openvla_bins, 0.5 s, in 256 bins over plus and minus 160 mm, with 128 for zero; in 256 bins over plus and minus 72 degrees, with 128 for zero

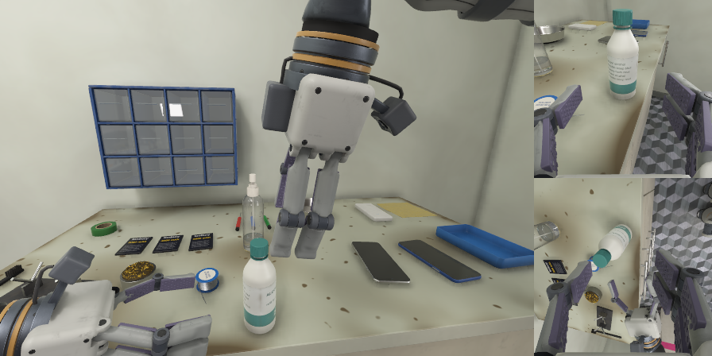R 25 44 246, -17 87 47, 6 49 -87, 70. L -100 169 287, 87 10 48, 46 20 -87, 90. Camera 306, 0 -97 -23

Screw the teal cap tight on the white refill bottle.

done
